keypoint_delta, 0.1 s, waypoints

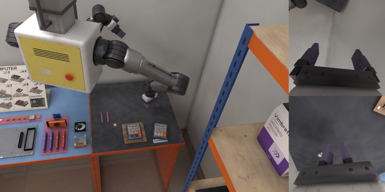R 112 1240 1184, -1 100 0, -79 -1 -61, 25. L -101 781 1352, 61 74 28, -43 1 90, 94. Base. Camera 1298, 5 70 71, 100 -7 0

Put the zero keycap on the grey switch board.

R519500560511500469493500531 L501500500498500500500500501 B500500500
